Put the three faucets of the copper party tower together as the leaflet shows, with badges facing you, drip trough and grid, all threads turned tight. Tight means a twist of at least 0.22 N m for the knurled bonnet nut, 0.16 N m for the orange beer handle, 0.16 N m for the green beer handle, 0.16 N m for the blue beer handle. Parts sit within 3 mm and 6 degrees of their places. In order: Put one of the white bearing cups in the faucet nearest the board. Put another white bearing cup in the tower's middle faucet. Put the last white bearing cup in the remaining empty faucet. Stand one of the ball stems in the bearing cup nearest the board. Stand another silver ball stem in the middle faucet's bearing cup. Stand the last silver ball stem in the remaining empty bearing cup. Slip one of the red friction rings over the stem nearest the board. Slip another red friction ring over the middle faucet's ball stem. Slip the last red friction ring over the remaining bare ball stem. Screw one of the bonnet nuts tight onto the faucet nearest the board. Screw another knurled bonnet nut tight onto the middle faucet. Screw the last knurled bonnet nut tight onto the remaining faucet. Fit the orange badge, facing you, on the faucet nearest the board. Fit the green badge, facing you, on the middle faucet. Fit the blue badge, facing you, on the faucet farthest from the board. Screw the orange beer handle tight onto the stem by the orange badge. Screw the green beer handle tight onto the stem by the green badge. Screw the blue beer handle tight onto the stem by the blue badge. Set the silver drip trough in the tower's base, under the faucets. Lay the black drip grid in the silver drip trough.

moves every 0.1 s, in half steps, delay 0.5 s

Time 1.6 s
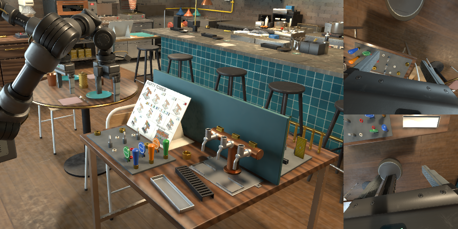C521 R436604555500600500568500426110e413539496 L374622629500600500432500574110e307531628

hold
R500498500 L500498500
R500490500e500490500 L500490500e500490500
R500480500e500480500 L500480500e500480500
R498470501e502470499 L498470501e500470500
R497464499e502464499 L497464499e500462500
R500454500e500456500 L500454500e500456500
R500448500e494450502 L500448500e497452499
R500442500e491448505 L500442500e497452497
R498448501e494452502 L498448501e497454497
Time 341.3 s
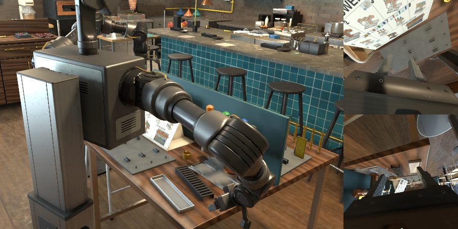C521 R542680498475570567411511455083e532585415 L457632682500600500490500400044e402548658

R450510540513496513500e547524552
R448510534511498513500e541530547
R449508530511500515500
R448506526511500515500
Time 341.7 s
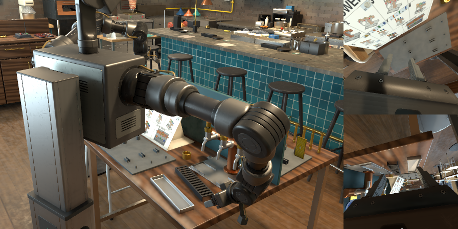C521 R538682505468566568414511450083e547579426 L457632682500600500490500400044e402547658

R453504524511502513500
R458504520508502512500
R465504514506502511500
R470502510505502509500e504524513
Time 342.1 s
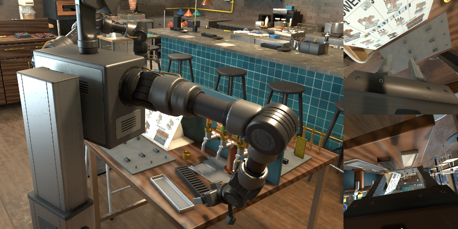C521 R528684513461557572414507449083e557583437 L457632682500600500490500400044e402547658

R479500507504502507500e500520506
R487500504
hold
hold
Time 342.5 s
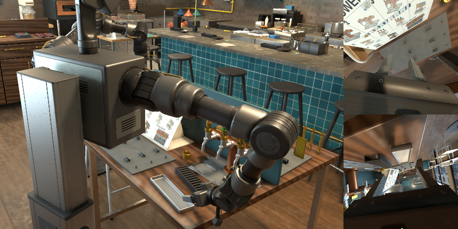C521 R519685517457548576413502450083e561590444 L457632682500600500490500400044e402547658

hold
R492512513
R482524527
R471540546e506562538
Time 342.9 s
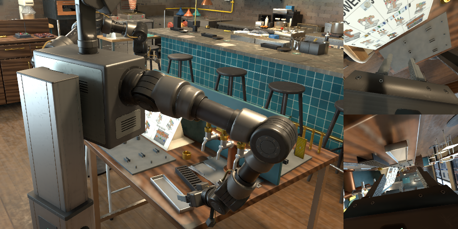C521 R515685519456545578413500451083e562594446 L457632682500600500490500400044e402547658

R466550556500502500500
R466556556
R471554546
R481546532
R488534521
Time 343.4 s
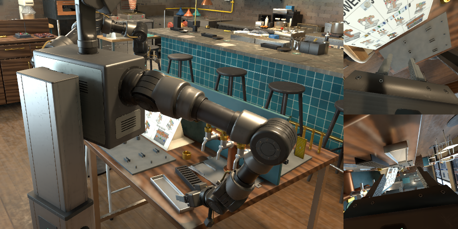C521 R513687521456545578413500451083e563597449 L457632681500600500490500400044e402547658

R495518510
hold
hold
R499500498500500500473
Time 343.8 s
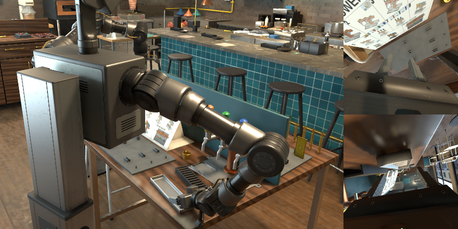C521 R507698532456544578413500451083e563612458 L457632682500600500490500400044e402547658

hold
hold
hold
hold
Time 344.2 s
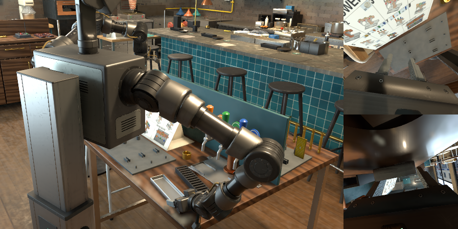C521 R505702534457544578413500452083e562617461 L457632682500600500490500400044e402547658

hold
hold
hold
R500482500
R503464501
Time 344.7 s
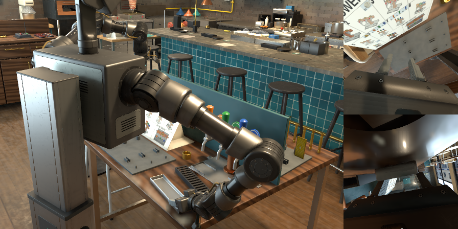C521 R505702534457544578412500452066e562617461 L457632682500600500490500400044e402547658

R514446504
R529442505503496501500
R556454509503494501500
R580474513503492501500
R602490521501492502500
R615498527500490500500
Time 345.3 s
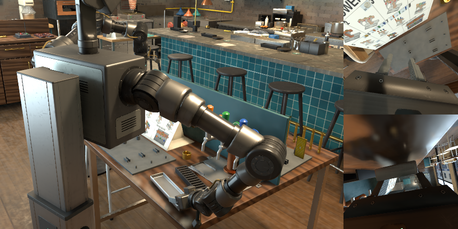C521 R506698534457545578413500452065e563614460 L457632682500600500490500400044e402547658

R622500537502490499500
R622500544502492499500e518498540
R616500550500494500500
R606500553
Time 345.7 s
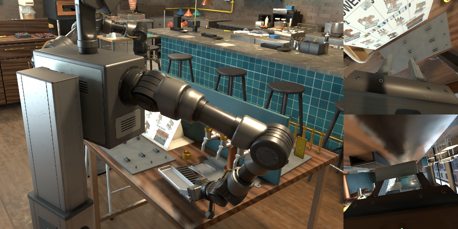C521 R518691536453544576415500447065e565604456 L457632682500600500490500400044e402547658

R591500552
R576500544502500499500
R559498537
R544498530
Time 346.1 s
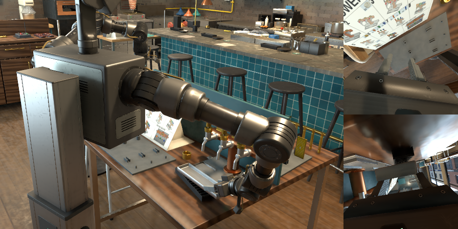C521 R542691543448544573419500442065e568601460 L457632682500600500490500400044e402547658

R529498524
R520500516
R512498511
R508498506
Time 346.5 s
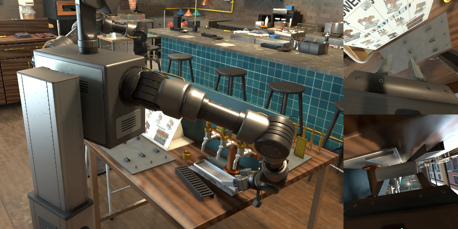C521 R560691553447545572420500441065e570603470 L457632682500600500490500400044e402547658

R504498505
hold
hold
hold
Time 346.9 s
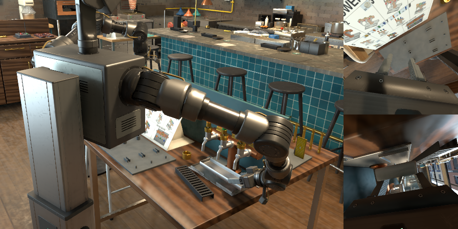C521 R566691557447545572419500441065e571605475 L457632682500600500490500400044e402547658

R491508516501498497500
R482518534502498493500
R473526545503498491500
R472526543503500491500
R479522530
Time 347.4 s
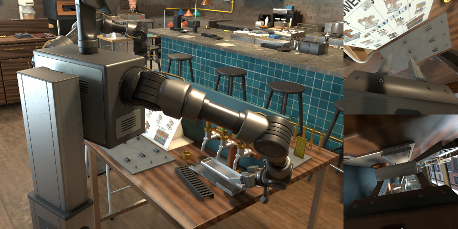C521 R567691558447545572419500441065e571606476 L457632682500600500490500400044e402547658

R487514517
R491510509502500499500
R491508509
R492508507500498500500
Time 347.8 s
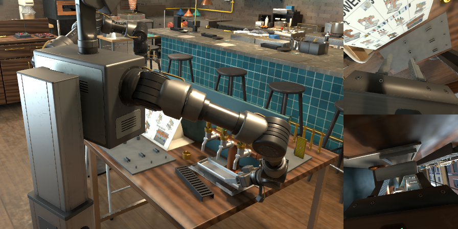C521 R563695565449547572420505440065e571608480 L457632682500600500490500400044e402547658

R494508502
R492506496
R489506493
R491508492496500501500
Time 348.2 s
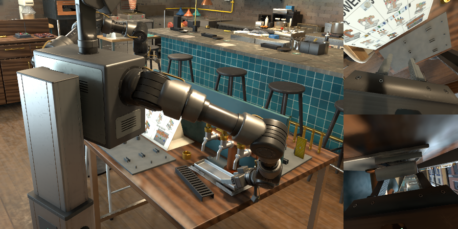C521 R560698568450547572420507440065e571611483 L457632682500600500490500400044e402547658

R496512495496500506500
R501512497494502508500
R504514499494502508500
R504514499
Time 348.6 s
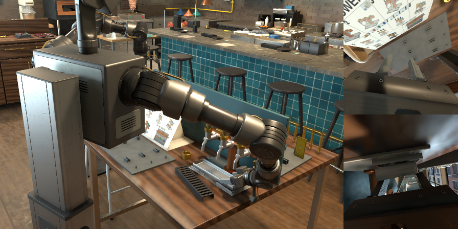C521 R559699569449547572420507440065e570612484 L456632682500600500490500400044e402547658

R506512498
hold
hold
R506498498503500503500
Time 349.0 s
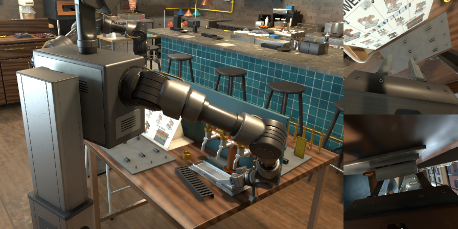C521 R559699569447547571420501440065e571612485 L456632682500600500490500400044e402547658

R507486496506500504500
R509470491506500504500
R514460485
R521462470
R527470459
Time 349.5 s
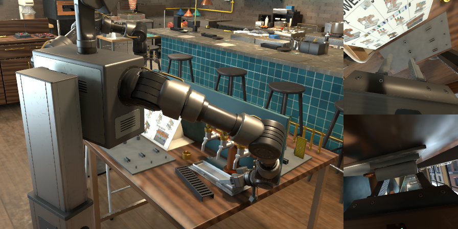C521 R559699569447547570420500440065e570613485 L456632681500600500490500400044e402547658

R528482459
R523490469
R515496480
R508498491
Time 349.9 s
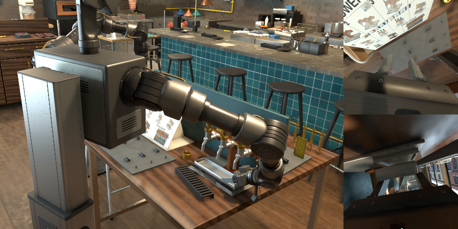C521 R561695567446545572420499440065e571610482 L457632682500600500490500400044e402547658

hold
hold
hold
R499498498503500501500
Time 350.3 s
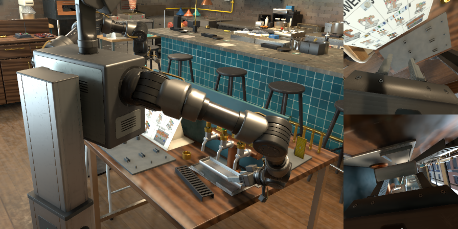C521 R566691560446544572420500440065e571606477 L457632682500600500490500400044e402547658

hold
hold
R486508515501500496500
R472520530501500491500
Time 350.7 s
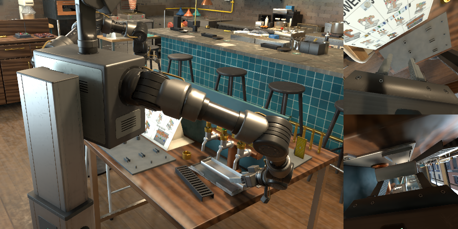C521 R567691559446545572420500440065e571606477 L457632682500600500490500400044e402547658

R465526541503500489500
R471526539503500491500
R480520530503500495500
R487516519
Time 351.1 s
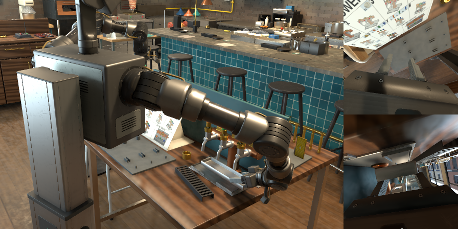C521 R567691558446544572420500440065e571607477 L457632682500600500490500400044e402547658

R491510511
R487508513
R489508510499498498500
R491508505
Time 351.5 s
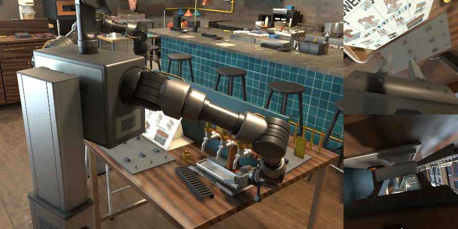C521 R562696565449547572420506440065e571609480 L457632682500600500490500400044e402547658

R491506497
R489504491498500501500
R492502494497500503500
R494504496496500508500
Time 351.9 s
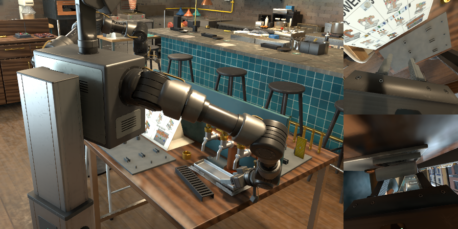C521 R559698569450547573420507440065e570612483 L457632681500600500490500400044e402547658

R497506497494500508500
R501508496492502509500
R501506497
R503506497497502503500
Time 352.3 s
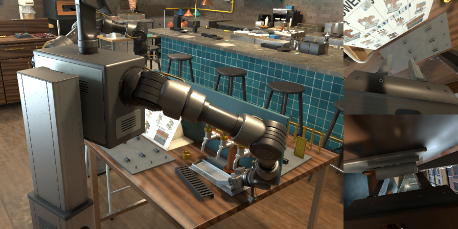C521 R558700569450548572420507440065e570612483 L457632682500600500490500400044e402547658

hold
hold
hold
R501502497497500499519
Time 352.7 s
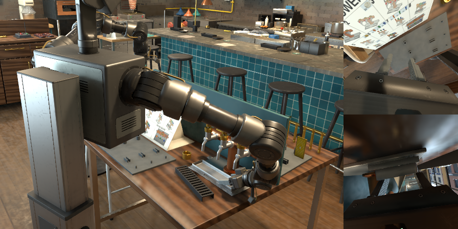C521 R558700569448547571420502440065e570613485 L457632682500600500490500400044e402547658

hold
hold
hold
hold
hold
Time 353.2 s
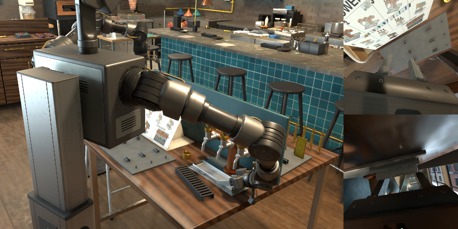C521 R558701569447547571420500441065e570614485 L457632682500600500490500400044e402547658

R506494494
R514488478
R525480462
R532476449
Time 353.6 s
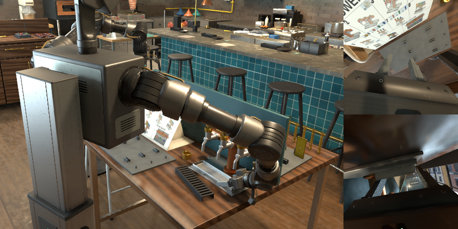C521 R558701568448548571420500441084e570614485 L456632681500600500490500401044e402547658

R520470445502504499500
R489468449502506499500
R456464449501510502496e496458432
R431458445501514502500e490452421
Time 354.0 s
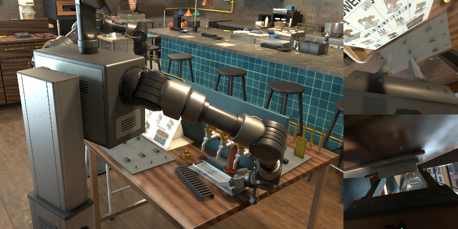C521 R560700567448548570420500441084e570613484 L457632682500600500490500400044e402547658

R419454441503516501493
R412450439504518501500
R420454443503516503500
R431460451503514503500
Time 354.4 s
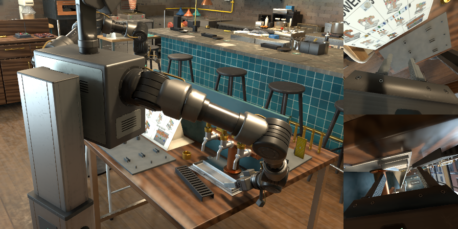C521 R563695557450548572418500442084e571607475 L457632682500600500490500400044e402547658

R448476465503508503500
R465496476503506501500
R481510487
R492514494
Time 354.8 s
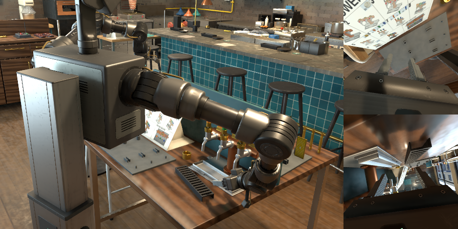C521 R548686546457547578413501452077e567598458 L457632682500600500490500400044e402547658

R500510500
R500506500
hold
hold
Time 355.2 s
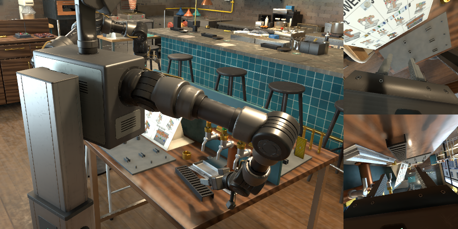C521 R537681538463545581409500458077e564593449 L456632681500600500490500400044e402547658

hold
R494512515
R489526529
R482542546
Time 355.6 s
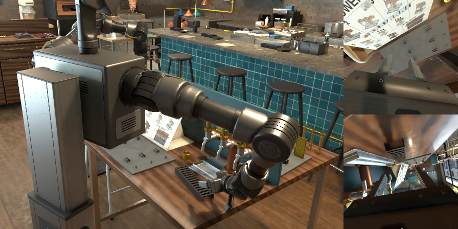C521 R536683537463544582409500459077e564595450 L457632682500600500490500400044e402547658

R479550558
R477556556
R480554547500500500500
R485546532e501544546
R490534520
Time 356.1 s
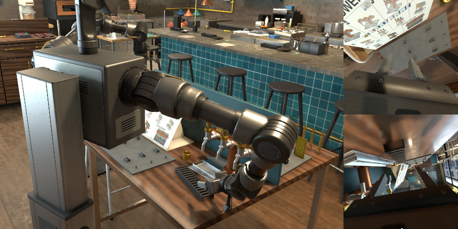C521 R535686539463544582409500459077e565597453 L457632681500600500490500400044e402547658

R497518509
hold
hold
R497498499500500500470
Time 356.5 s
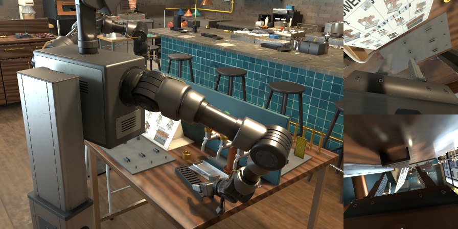C521 R531696550463544582409500458077e566609464 L457632682500600500490500400044e402547658

hold
R500500500
hold
hold
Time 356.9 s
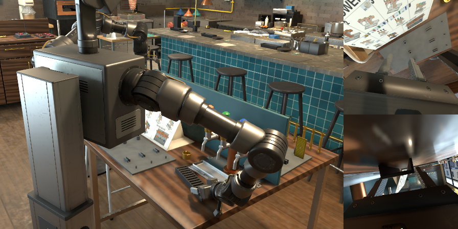C521 R530701553463544582409500459077e566613468 L457632682500600500490500400044e402547658

R500500500
hold
hold
R499482498
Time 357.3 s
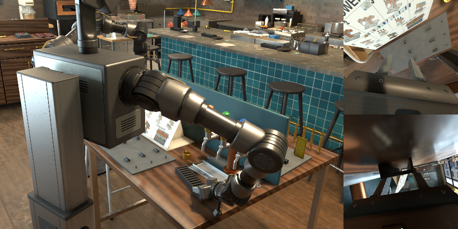C521 R529701553463544582409500458056e566613468 L457632682500600500490500400044e402547658

R502464493500498500500
R506454475
R511456450500496500500
R521466423500494500500
R533476404501490502500
R550484403503488501500
R566486415503488501500
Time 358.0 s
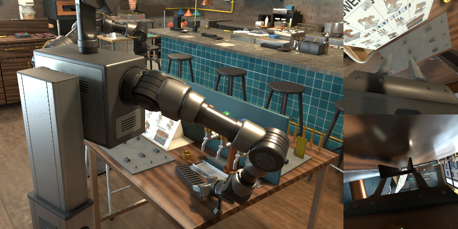C521 R530698552463545581409500458056e567611466 L457632682500600500490500400044e402547658

R586490448500490500500
R597494482500490500500
R606500521500492500500
R607506549500494500500
